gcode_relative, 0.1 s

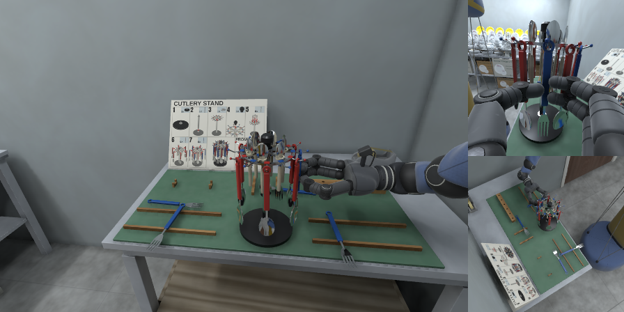R 612 -391 180, -2 100 -2, 100 2 1, 6, tips 0 -15 158, 15 14 161, -15 13 161. Base. Camera 76 -320 504, 88 16 -44, 15 -99 -5

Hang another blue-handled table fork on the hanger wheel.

G91 G1 X-1.9 Y-0.3 Z-0.9 A0.0 B0.2 C-1.1 S0.0
